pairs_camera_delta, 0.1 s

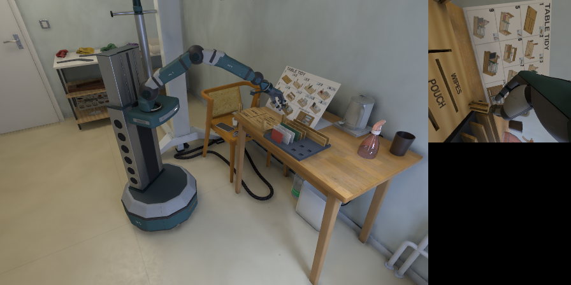R 399 -207 1398, 39 92 7, 78 -37 51, 4, tips 15 33 124, 16 61 125, 6 44 74. Base. Camera 1475, -2 -83 -56

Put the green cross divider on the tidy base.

position x=+5 y=+33 z=-48 rotation rx=-1.5 ry=+3.1 rz=+0.9 grip=+1 thumb thumb_x=+0 thumb_y=+0 thumb_z=+0 index index_x=+0 index_y=+0 index_z=+0 middle middle_x=+0 middle_y=+0 middle_z=+0 | base forward=+0 left=+0 turn_left=+0.0
